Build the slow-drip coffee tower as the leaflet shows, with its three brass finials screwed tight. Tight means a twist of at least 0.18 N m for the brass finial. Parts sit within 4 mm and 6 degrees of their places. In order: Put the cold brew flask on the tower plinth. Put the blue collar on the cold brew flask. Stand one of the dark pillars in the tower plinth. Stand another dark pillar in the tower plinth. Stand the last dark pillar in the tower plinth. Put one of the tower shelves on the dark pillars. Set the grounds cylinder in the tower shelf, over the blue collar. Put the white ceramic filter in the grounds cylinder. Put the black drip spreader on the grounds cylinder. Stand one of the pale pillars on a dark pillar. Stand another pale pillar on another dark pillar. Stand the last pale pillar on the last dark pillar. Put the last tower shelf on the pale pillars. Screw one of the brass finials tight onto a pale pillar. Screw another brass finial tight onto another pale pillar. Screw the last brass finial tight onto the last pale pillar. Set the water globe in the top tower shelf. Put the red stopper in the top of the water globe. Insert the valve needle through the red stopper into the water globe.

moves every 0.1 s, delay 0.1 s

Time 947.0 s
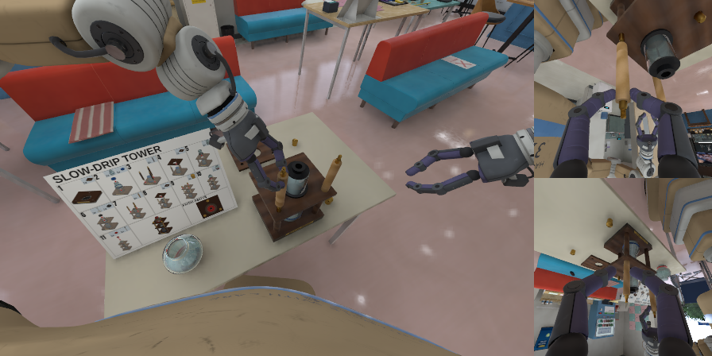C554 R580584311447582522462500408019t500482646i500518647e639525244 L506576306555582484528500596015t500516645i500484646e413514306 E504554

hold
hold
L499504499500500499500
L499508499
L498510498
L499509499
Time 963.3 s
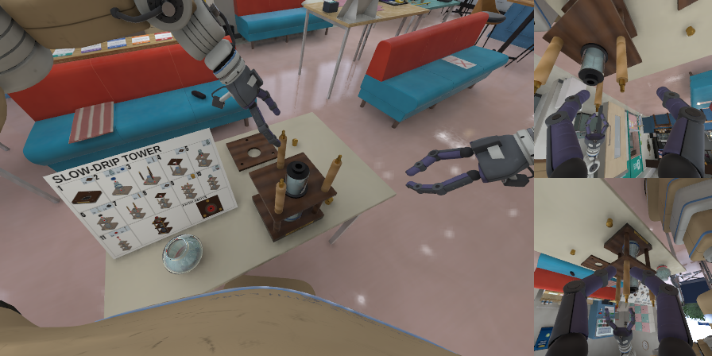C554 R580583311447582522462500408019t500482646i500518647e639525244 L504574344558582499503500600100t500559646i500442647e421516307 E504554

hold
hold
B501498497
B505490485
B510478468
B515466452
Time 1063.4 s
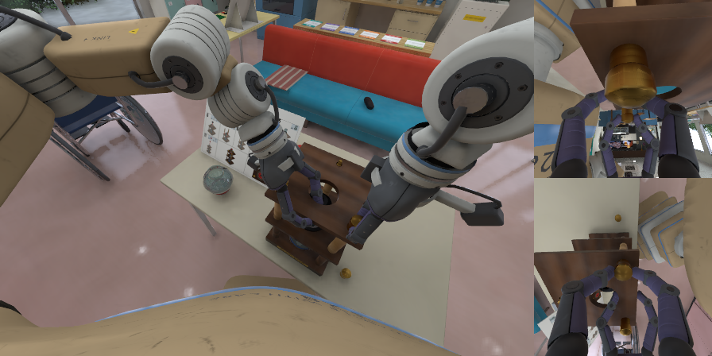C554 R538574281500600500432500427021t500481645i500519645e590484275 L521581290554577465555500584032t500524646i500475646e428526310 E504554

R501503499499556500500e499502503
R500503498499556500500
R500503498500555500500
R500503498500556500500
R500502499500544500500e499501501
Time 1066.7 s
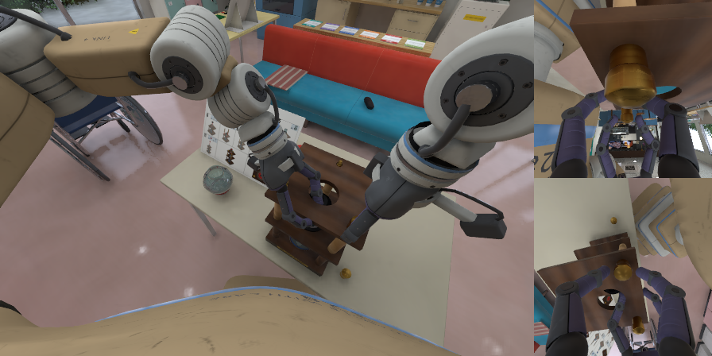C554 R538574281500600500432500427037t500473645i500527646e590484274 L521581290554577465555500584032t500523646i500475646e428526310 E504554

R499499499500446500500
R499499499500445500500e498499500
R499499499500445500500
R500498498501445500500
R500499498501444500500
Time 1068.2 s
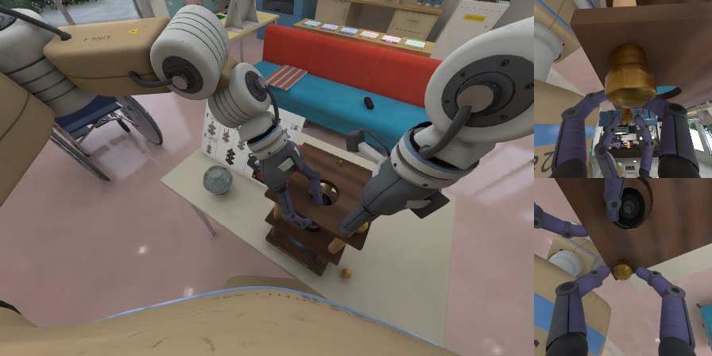C554 R538574281500600500582500557037t500473645i500527646e590484274 L521581290554577465555500584032t500523646i500475646e428526310 E504554

R500499499500445500500
R500499499500446500500e500499499
R500499498500445500500
R499498498500448500500
R499499499500466500500
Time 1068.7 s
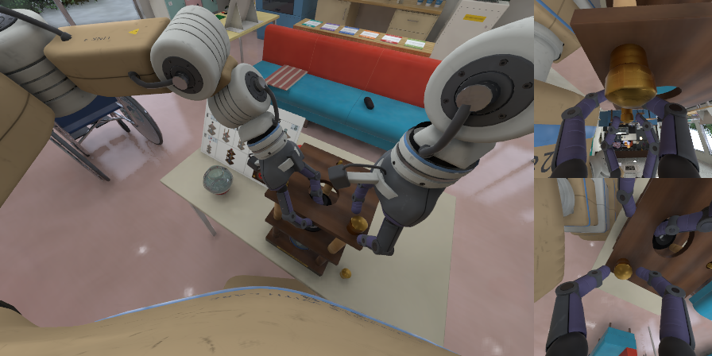C554 R538574281500600500500500600037t500473645i500527646e590483274 L521581290554577465555500584032t500524646i500475646e428526310 E504554

hold
hold
R499499498500500500500
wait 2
R500498499t500504500i500496500
hold
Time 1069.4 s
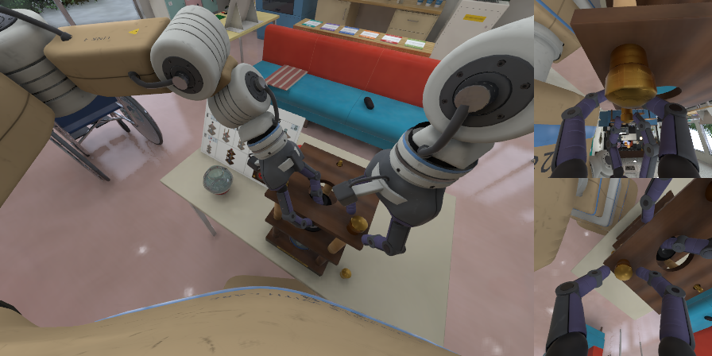C554 R538574281500600499479501598037t500473645i500527646e590484274 L521581290554577465555500584032t500523646i500475646e428526310 E504554

Ri500496500
Rt500504500i500496500
Ri500496500
Rt500504500i500496500
Rt500504500i500499500
Rt500506498i500489496
Rt500514494i500477490
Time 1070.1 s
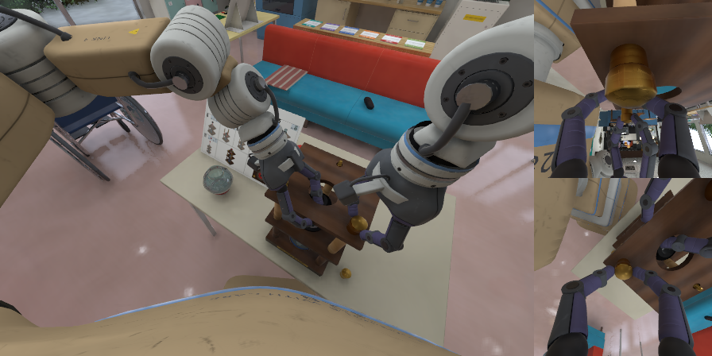C554 R538574281500600499479501598024t500480646i500521647e590483274 L521581290554577465555500584032t500524646i500475646e428526310 E504554

Rt500520490i500467484
R499501499t500520491i500469485
R499503499t500520491i500469485
R500504499500512500500
R500504498500533500500e498501501
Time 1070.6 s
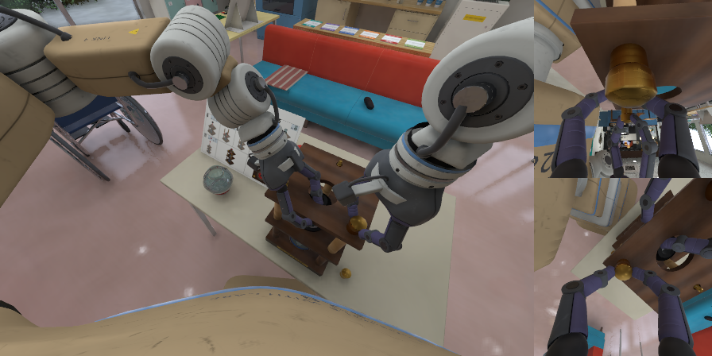C554 R538574281500600499481500598021t500482645i500519645e590484274 L521581290554577465555500584032t500524646i500475646e428526310 E504554

R500503498500549500500
R500503499500556500500
R500503499500558500500
R500503499500557499500e497502503
R500503498500557499500
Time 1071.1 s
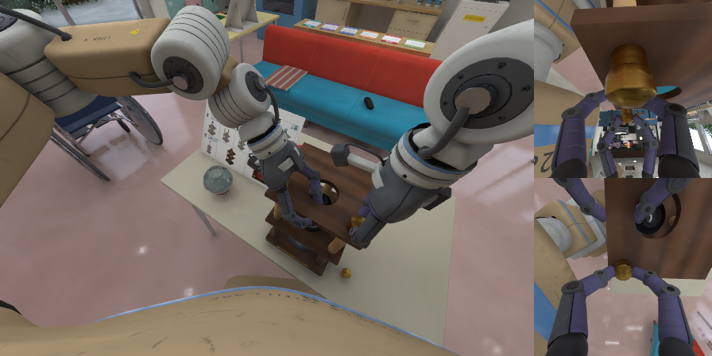C554 R538574281499600500563500577021t500482645i500519645e590484274 L521581290554577465555500584032t500524646i500475646e428526310 E504554

R499503498500558500500
R500504499500556500500e499502503
R500503499500557500500e498501502
R500503499500558500500
R500504498500557500500
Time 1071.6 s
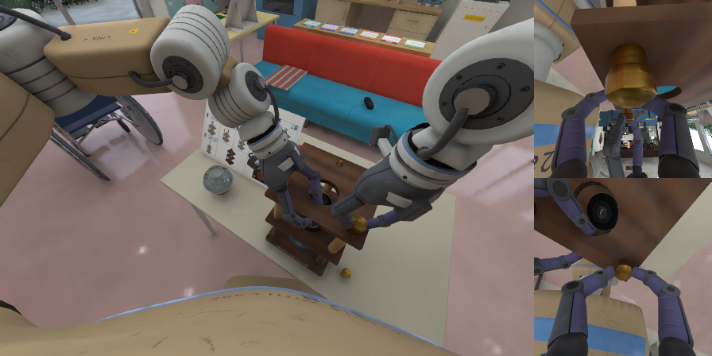C554 R538574281500600500599500487021t500482645i500519645e590483274 L521581290554577465555500584032t500524646i500475646e428526310 E504554

R500503499500557500500e498502503
R500503499499557500500
R500503499499557500500
R500503499500558500500e498501503
R500504498500558499500
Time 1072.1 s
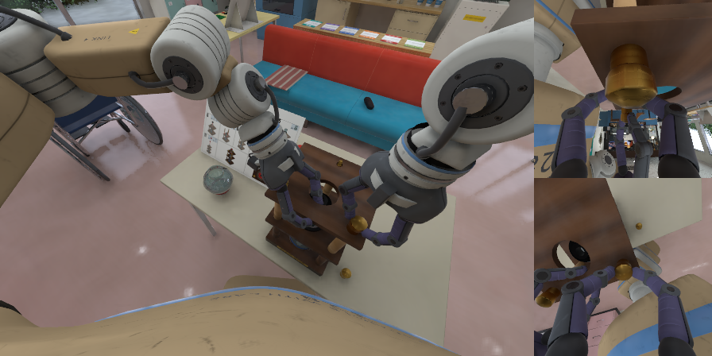C554 R538574281500600500542500409021t500482645i500519645e590484275 L521581290554577465555500584032t500524646i500475646e428526310 E504554

R500503498500557499500
R500503499500556500500e499503502
R500504499500557500500
R500503499499557500500
R500503499499558500500e500502503
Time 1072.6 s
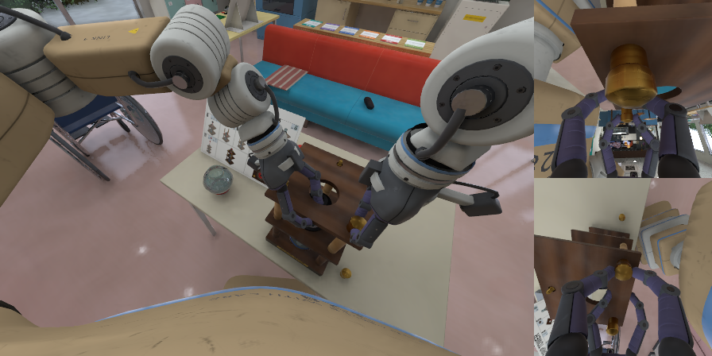C554 R538574281500600501447501415021t500482645i500519645e590484275 L521581290554577465555500584032t500524646i500475646e428526310 E504554

R500504499500558500500
R500504498500558500500
R500503498500546500500
R500503499500525500500
hold
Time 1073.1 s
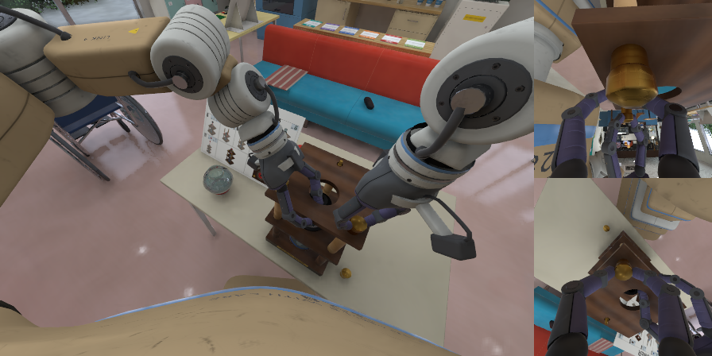C554 R538574281500600500401500489021t500482645i500519645e590484275 L521581290554577465555500584032t500524646i500475646e428526310 E504554

hold
R500503499500509500500
R500503499500516500500e499501502
R500503499500514500500
hold
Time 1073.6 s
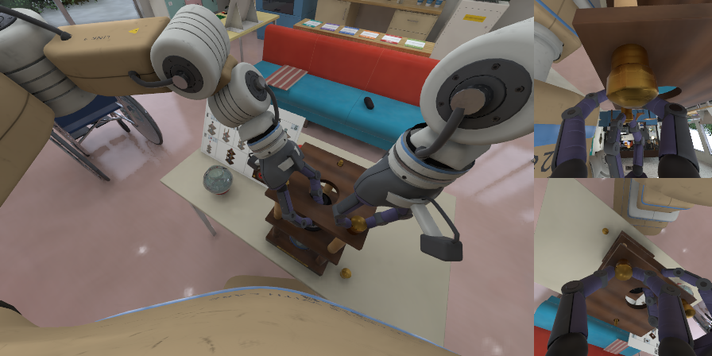C554 R538574281500600500400500503021t500482645i500519645e590484275 L521581291554577465555500584032t500524646i500475646e428526310 E504554

hold
hold
R500503499500510500500
R500503499500516500500
R500503499500514500500
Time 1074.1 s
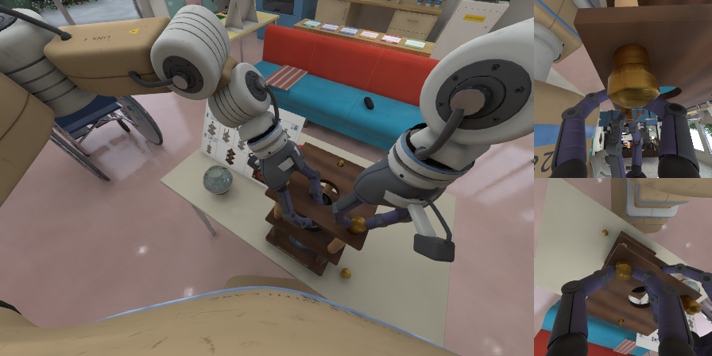C554 R538574281500600500401500512021t500482645i500519645e590484275 L521581291554577465555500583032t500524646i500475646e428526310 E504554

R500503498
hold
hold
R500503498500509500500
R500503498500516500500
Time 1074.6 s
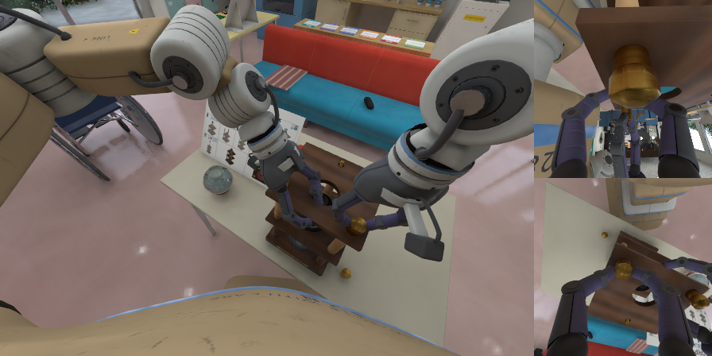C554 R538574281500600500402500521020t500482644i500519645e590484275 L521581290554577465555500583032t500524646i500475646e428526310 E504554

R500503498500513500500
hold
hold
R500503497500509500500
R500503497500516500500e500501501
